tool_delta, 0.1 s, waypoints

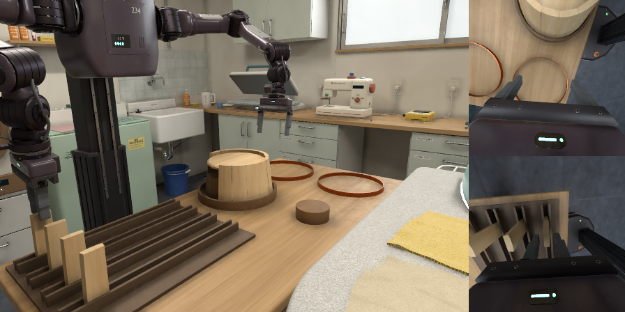R -408 272 625, -8 99 7, -75 -11 65, 30. L 136 229 1195, -12 98 -18, -84 0 54, 100. Base. Camera 401, -1 26 97, 100 3 0

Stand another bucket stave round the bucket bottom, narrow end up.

R500500499500500500470 L501500500502500500500 B500501500
